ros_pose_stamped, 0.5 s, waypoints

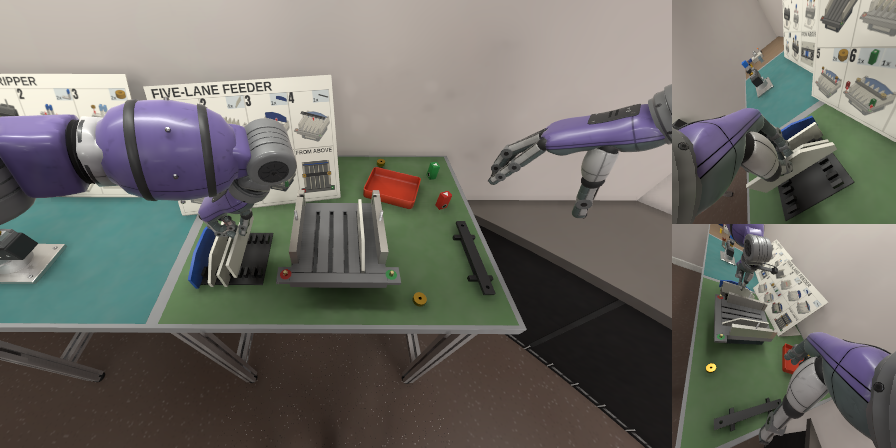R 446 -304 236, 0 0 -100, 65 76 0, 96, tips 15 -12 123, 21 106 124, 4 106 125, -13 107 122. L 484 198 98, 1 0 -100, -1 -100 0, 1, tips 15 -40 124, 23 -55 125, 7 -56 124, -10 -42 56. Base. Head 0 50. Camera 159 0 503, 64 0 -76, 0 -100 0
right_pose: {position: {x: 0.4458, y: -0.3038, z: 0.2363}, orientation: {x: -0.344, y: -0.939, z: -0.002, w: 0.001}}
right_gripper: {position: 0.0960}
right_thumb: {thumb_x: 0.0150, thumb_y: -0.0120, thumb_z: 0.1231}
right_index: {index_x: 0.0211, index_y: 0.1057, index_z: 0.1242}
right_middle: {middle_x: 0.0040, middle_y: 0.1063, middle_z: 0.1253}
right_ring: {ring_x: -0.0125, ring_y: 0.1067, ring_z: 0.1216}
left_pose: {position: {x: 0.4841, y: 0.1980, z: 0.0976}, orientation: {x: 1.000, y: -0.005, z: 0.004, w: 0.000}}
left_gripper: {position: 0.0008}
left_thumb: {thumb_x: 0.0147, thumb_y: -0.0395, thumb_z: 0.1238}
left_index: {index_x: 0.0233, index_y: -0.0551, index_z: 0.1250}
left_middle: {middle_x: 0.0065, middle_y: -0.0555, middle_z: 0.1241}
left_ring: {ring_x: -0.0100, ring_y: -0.0420, ring_z: 0.0561}
base: {forward: 0.0000, left: 0.0000, turn_left: 0.000}
head: {pan: -0.001, tilt: 0.870}

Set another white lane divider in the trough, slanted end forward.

right_pose: {position: {x: 0.4457, y: -0.3039, z: 0.2363}, orientation: {x: -0.345, y: -0.939, z: -0.002, w: 0.000}}
left_pose: {position: {x: 0.4841, y: 0.1880, z: 0.1976}, orientation: {x: 0.970, y: -0.243, z: -0.003, w: -0.001}}
left_gripper: {position: 0.0004}
left_thumb: {thumb_x: 0.0173, thumb_y: -0.0595, thumb_z: 0.1151}
left_index: {index_x: 0.0220, index_y: -0.0456, index_z: 0.1210}
left_middle: {middle_x: 0.0058, middle_y: -0.0483, middle_z: 0.1204}
left_ring: {ring_x: -0.0100, ring_y: -0.0424, ring_z: 0.0558}
base: {forward: -0.0004, left: 0.0000, turn_left: 0.000}
